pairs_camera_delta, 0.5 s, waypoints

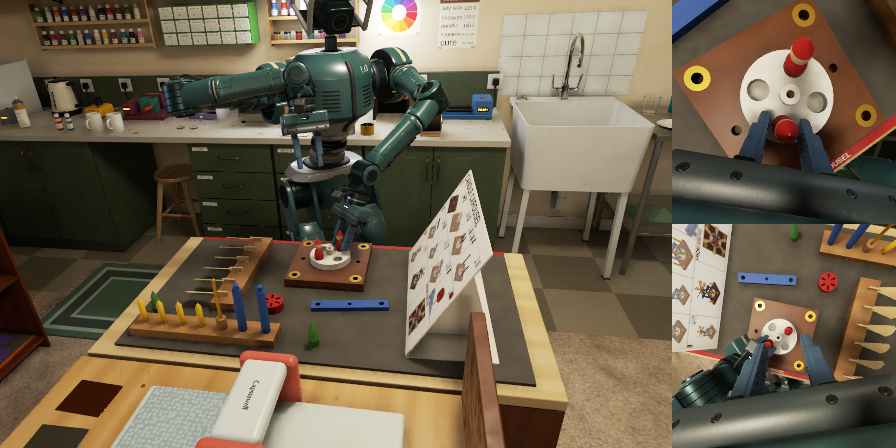R -64 -150 1157, 12 98 17, -97 16 -20, 38. L 12 55 1313, -31 93 21, -57 -36 74, 32. Base. Camera 734, -5 -88 -47

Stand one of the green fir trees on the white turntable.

R: position x=-59 y=+45 z=-3 | L: position x=+5 y=-59 z=-27 | base forward=+0 left=+0 turn_left=+0.0
